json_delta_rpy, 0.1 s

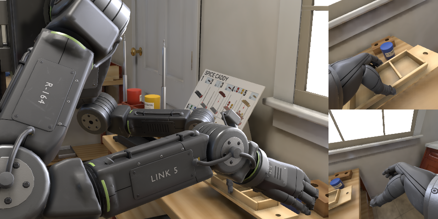R 371 -332 211, 45 54 -71, 77 -64 0, 72, tips 13 -3 105, 18 81 106, 3 82 105, -11 82 102, -24 83 89. L 508 -24 65, -1 -34 -94, -100 4 0, 66, tips 14 0 105, 17 -79 105, 3 -79 105, -10 -78 102, -24 -79 90. Base. Camera -90 -867 526, 39 89 -24, 92 -40 1

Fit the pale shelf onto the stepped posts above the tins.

{"right": {"grip": 0.90}, "left": {"position": {"x": -2.6, "y": 8.5, "z": 15.2}, "rotation": {"roll": -0.1, "pitch": 0.1, "yaw": -0.5}, "grip": 0.63, "index": {"index_x": 0.1, "index_y": -1.2, "index_z": 0.5}}}
